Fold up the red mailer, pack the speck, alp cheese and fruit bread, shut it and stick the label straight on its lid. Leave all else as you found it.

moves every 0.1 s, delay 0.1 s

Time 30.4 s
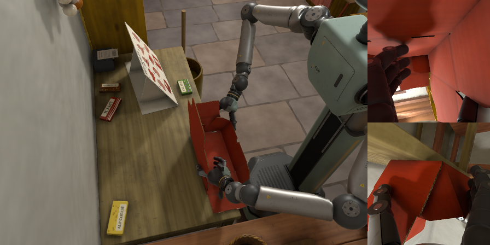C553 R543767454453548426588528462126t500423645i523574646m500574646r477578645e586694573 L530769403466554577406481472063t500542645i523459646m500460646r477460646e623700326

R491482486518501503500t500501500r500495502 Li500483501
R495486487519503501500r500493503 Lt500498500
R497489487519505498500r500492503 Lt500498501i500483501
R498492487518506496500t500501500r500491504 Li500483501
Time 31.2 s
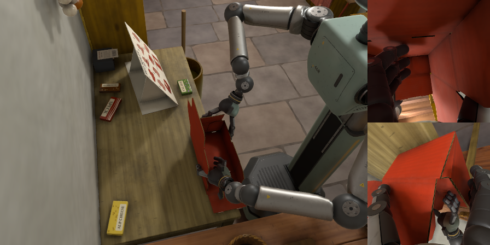C553 R541760446454582465588536470126t500422644i523574646m500574646r477577645e560679542 L530769403467554577406481472064t500542645i523460647m500460646r477460646e623700326

R497497487516506490500r500488505e479477437
R498498486516505489500t500504502e484475440
R498500486515505488500r500489504e490472443
R498502485514505486500t500506503r500489504e495471446 Li500483500e499502501
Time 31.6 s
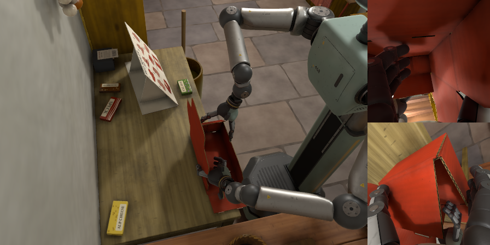C553 R541759443469595492591527470126t500421643i523574646m500574646r477574647e553668518 L530769403466553577406481472064t500542645i523460647m500460646r477460646e623700326

R498504485513504485500e500473447
R498508485511502485500t500507503e503478452
R499511486509500483500t500508504e504489459
R500515491506497482500e503500473
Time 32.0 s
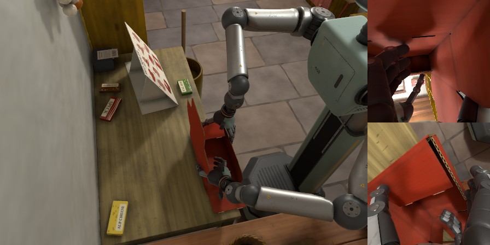C553 R541761438488599507595514471126t500421643i523574646m500574646r477571648e554658498 L530769403466553578406481472064t500542645i523460647m500460646r477460646e622699326

R503520499502493484500t500509504
R505519507502488489500t500510504r500495501
R506515513503485496500t500508503r500498500
R508510515504483501500t500505502r500505498
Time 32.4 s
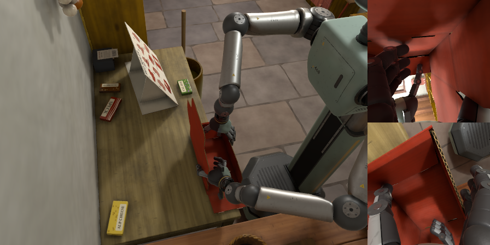C553 R544768440499599512600502492126t500429647i523574646m500574646r477565649e554660495 L530769402466553578406481472063t500542645i523460647m500460646r477460646e623699325

R508506516504482502500t500502501r500508497 Lt500498500
R508505516504482503500r500507498
R507505515504483503500t500500501
R507505515505483503500t500499500r500502499
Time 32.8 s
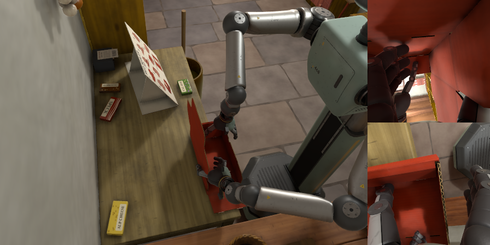C553 R546770446492598516598506516126t500427647i523574646m500574646r477573647e554659495 L530769403466553578406481472063t500542645i523460647m500460646r477460646e623699325

R507506515505482503500
R507506515504482503500t500501500
R507505514504483503500r500501500
R504503509503490502500t500502500e499504502
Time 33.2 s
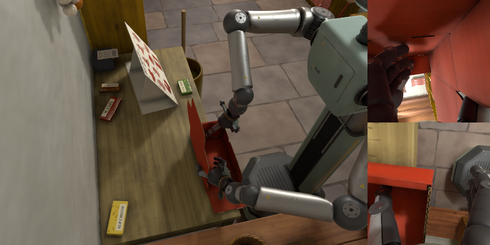C553 R549772452481596519589509545126t500424645i523574646m500574646r477574646e554657495 L530769403466553578406481472063t500542645i523460647m500460646r477460646e623699325

Rt500502500e499505502
hold
R500500501 Li500484500
hold
R499503504
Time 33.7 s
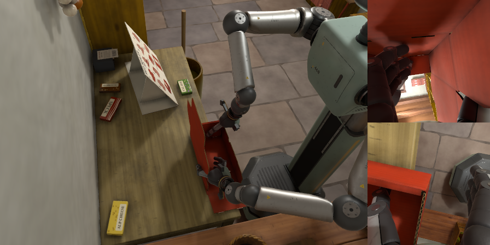C553 R549772453481596519588508546126t500424644i523574646m500574646r477574647e554658495 L530769403466553578406481472063t500542645i523460647m500460646r477460646e623699325

R498506507t500503501
R497504511
R497500514t500503502
R496498518t500504502 L507516500
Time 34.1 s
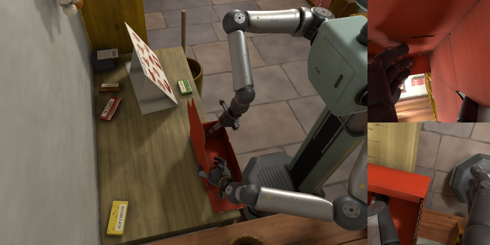C553 R549773455480596518587509548126t500422643i523574646m500574646r477574647e554658498 L530769403466553578406481472063t500542645i523460647m500460646r477460646e623700325

R495497519t500505503 L507516498
R494495520t500507503 L507517495
R495494519 L507517492i500487499
R496498515t500508503 Lt500499499
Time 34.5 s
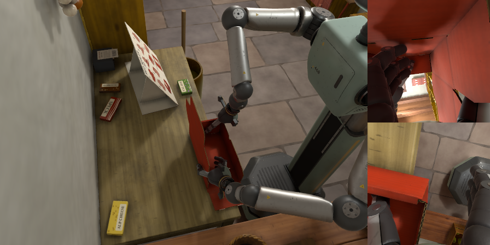C553 R548771460481597518587508549126t500422644i523574646m500574646r477574647e553657503 L531769403467553578406482472063t500541645i523456646m500460646r477460646e623699325

R497505511t500508503 Li500490500
R496508509t500509503 Li500491500
R497509508t500510504 Li500492501
R498504501 L503516498i500493501
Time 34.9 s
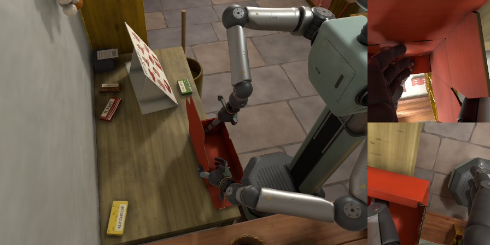C553 R548773460479596518586510549126t500421643i523574646m500574646r477574647e553658504 L531769402467553578406483472063t500541644i523456646m500460646r477460646e623699325

R499499492t500511505 L503516500t500499500i500493502
R500495484t500511505e502496483 L503516501i500494502
R502492481 L503516502t500500501i500495502
R502494488t500504502 Li500496503
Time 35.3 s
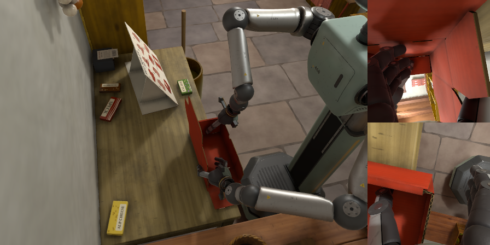C553 R548771454480596519588509546126t500430647i523574646m500574646r477574647e554657497 L531769402468554578405483473064t500542644i523456645m500460646r477460646e622699326

R500498496t500501500 Li500497503
Rt500499499 Li500497503
Rt500498499 Li500497502
Rt500497499 Lt500495500i500502501m500502500r500502500
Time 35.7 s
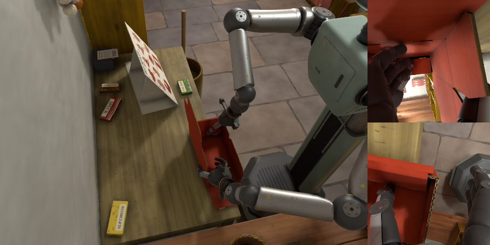C553 R548770453481596520588508546126t500430647i523574646m500574646r477574647e554657496 L531769402469555578405484473065t500543645i523457646m500460646r477460646e622699326

Rt500496498 Lt500491499i500504500m500504500r500504500
R499504504500499500500t500496498 Lt500489499i500506500m500505500r500505500
R499511510500498500500t500496498 Lt500491499i500505501
R498512515500498500500t500496498 Lt500494500
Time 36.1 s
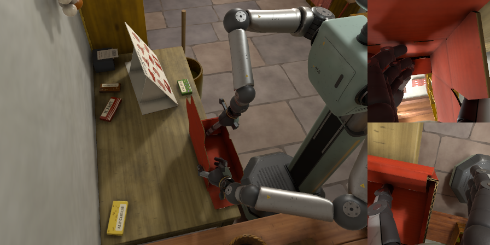C553 R548772455480596519588509547126t500426645i523574646m500574646r477574647e554658497 L531770402468554578405483473057t500540645i523457645m500464646r477464646e622699326

R497506517t500497499 Lt500497500i500503502m500499500r500499500
R496500516 Lt500498500
R495497516 Lt500499500
R495496518500500500500 L502515500i500502501
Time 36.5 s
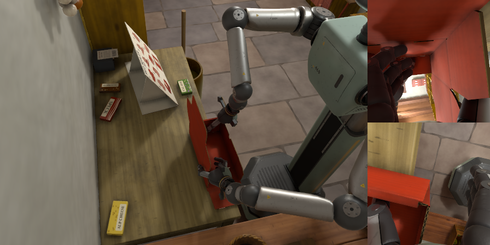C553 R547773460480596518586508550126t500421644i523574646m500574646r477574647e553658503 L531770402468554578405483473058t500540645i523458645m500464646r477464646e622699325

R494495520t500502501 L502515498t500499500m500499500r500499500
R494494521t500504502 L503515496t500499500i500501501
R494494522t500506503 L504515494m500499500r500499500
R495497519t500508504 L504515493t500499500m500499500r500499500
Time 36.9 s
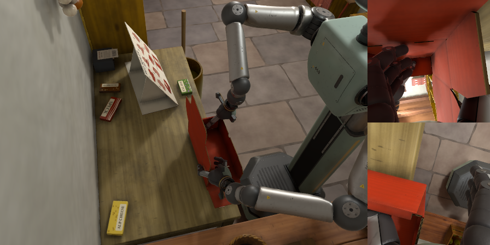C553 R546772465481597518585507552126t500419642i523574646m500574646r477574647e553656509 L531770403468553578405483473060t500541645i523460645m500463646r477463646e623699326

R497502513t500509504 L504515493
R497506511
R497508511t500511505
R499504504t500512505
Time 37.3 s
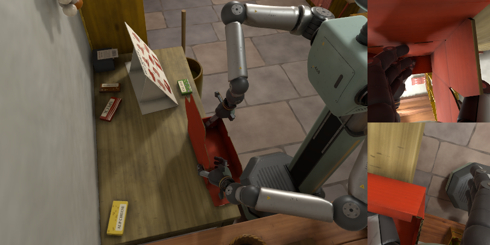C553 R546773467480596518585508553126t500419643i523574646m500574646r477574647e553657509 L531770403467552579405483472060t500541645i523460646m500463646r477463646e623700326

R501498494 L503515494m500499500r500499500
R502494483t500513505e501497483 L503515495t500499500
R504491476t500511504 L503515496
R504491478t500501500 L503515497
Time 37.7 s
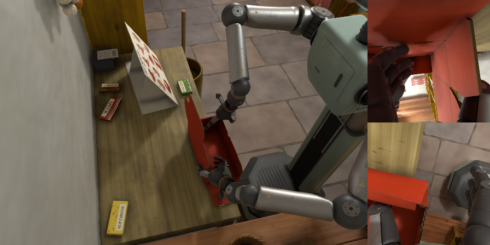C553 R547771460480596519587508549125t500431647i523574646m500574646r477574647e554656503 L531770403468553578405483472061t500542645i523460645m500462646r477462646e623700326

Rt500495498 Lt500499500
R500499498t500493497
Rt500495498
Rt500497499
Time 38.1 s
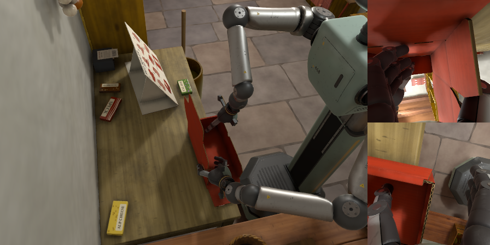C553 R547770458480596519587509549126t500426645i523574646m500574646r477574647e554656501 L531770403468553578405483472062t500542645i523460645m500462646r477462646e623700326

R497490501498502498500
R493473504493506495500
R490462508490508493500
R489463512491507493500
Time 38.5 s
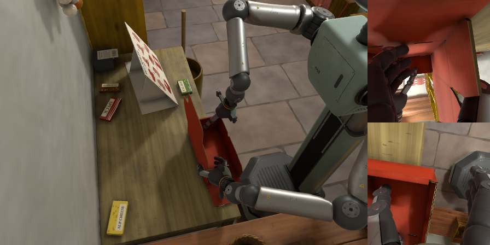C553 R544758460489599510591507540126t500424645i523574646m500574646r477574647e554650513 L531770403468553578405483472062t500542645i523460645m500462646r477462646e623700326

R491476512494504495500
R495495511497502498500
R498509508
R500514505
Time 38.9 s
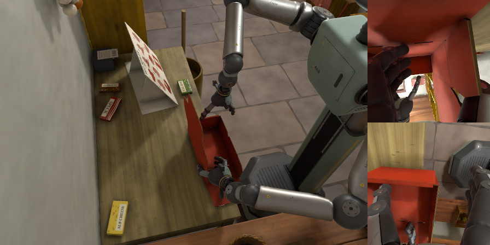C553 R542756464492600506593506537126t500424645i523574646m500574646r477574647e556649523 L531770403468553578405483472062t500542645i523460645m500462646r477462646e623700326

R502515504e498507498
R503519505e498508497
R501520505t500504502
Rt500507504
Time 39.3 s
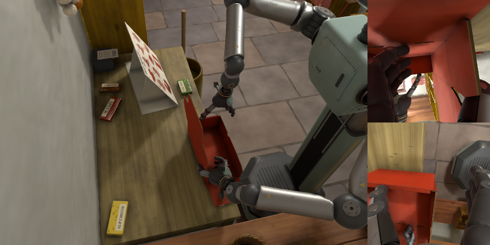C553 R544759465486599503592512538126t500416641i523574646m500574646r477574647e556650524 L532770403467553578406483472063t500544645i523461645m500462646r477462646e622700326

R498514503t500511505
Rt500513506
Rt500515507
R498506502t500516507
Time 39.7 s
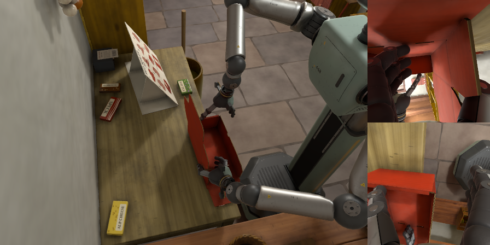C553 R544759465485599502592513537126t500417641i523574646m500574646r477574647e556650525 L531770403467553578406483472063t500544645i523461645m500462646r477462646e622700326

R496496501t500517508
R496487496503500491500t500517507
R498482489502498491500t500514506
R502489481499497491500
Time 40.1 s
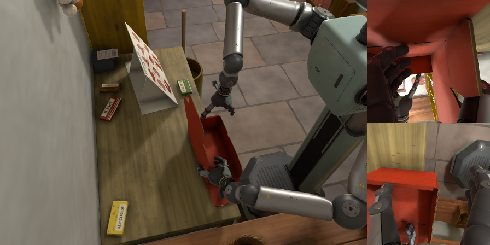C553 R542754463493600504592505539125t500432648i523574646m500574646r477574647e556647523 L531770403468554578405483472062t500542645i523460645m500462646r477462646e622700326

R505505473494496491500t500496498
R506522473491497494500t500491496
R505534479489500499500
R505540484488502501500
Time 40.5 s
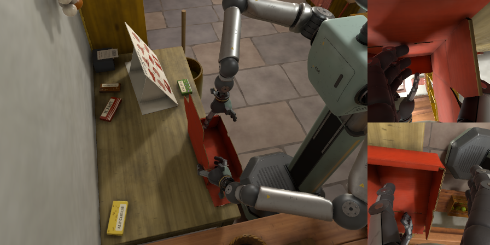C553 R545764451500599490591504541126t500427646i523574646m500574646r477574647e554655522 L531770403468553578405483472062t500542645i523460645m500462646r477462646e622700326

R505540486489502502500t500497499e498530508
R504534489492502502500e499525503
R504525495495501502500e500519501
R503518499
